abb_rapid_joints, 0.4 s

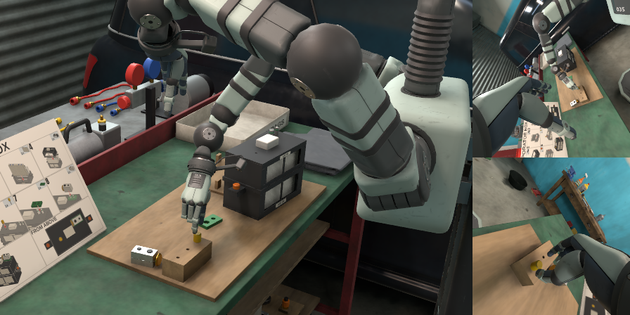R joints 111 0 -1 86 -45 -21 -76, 484 -62 101, 0 6 -100, -5 100 6, 20, tips 13 17 104, 13 62 105, 5 36 62, -8 34 56. L joints 160 41 41 91 41 -68 -95, 444 201 492, 0 -1 -100, -17 98 -1, 81, tips 13 10 103, 18 -89 104, 3 -89 105, -11 -90 102. Torso joints 797. Camera 63 1171 859, 24 -88 -41, -96 -29 6
T_ROB_R: MoveAbsJ [111.1,0.2,-1.1,85.9,-44.6,-20.7,-75.6], vmax, fine, tool0;
T_ROB_R: g_MoveTo 19.6;
T_ROB_R: Set_thumb [13.1,16.9,104.3];
T_ROB_R: Set_index [13.0,61.7,105.3];
T_ROB_R: Set_middle [4.9,36.4,62.3];
T_ROB_R: Set_ring [-8.3,33.9,55.7];
T_ROB_L: MoveAbsJ [160.2,41.0,40.8,90.9,41.3,-67.8,-95.2], vmax, fine, tool0;
T_ROB_L: g_MoveTo 80.6;
T_ROB_L: Set_thumb [12.6,10.3,103.3];
T_ROB_L: Set_index [17.7,-89.0,104.3];
T_ROB_L: Set_middle [3.4,-89.5,105.3];
T_ROB_L: Set_ring [-10.6,-90.1,102.1];
Set_torso [797.3];

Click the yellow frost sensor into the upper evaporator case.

T_ROB_R: MoveAbsJ [107.9,0.7,-0.8,83.6,-44.8,-20.2,-76.3], vmax, fine, tool0;
T_ROB_R: g_MoveTo 12.4;
T_ROB_R: Set_thumb [13.1,21.9,104.3];
T_ROB_R: Set_index [13.0,56.7,105.3];
T_ROB_R: Set_middle [4.9,36.5,61.9];
T_ROB_R: Set_ring [-8.3,33.9,55.8];
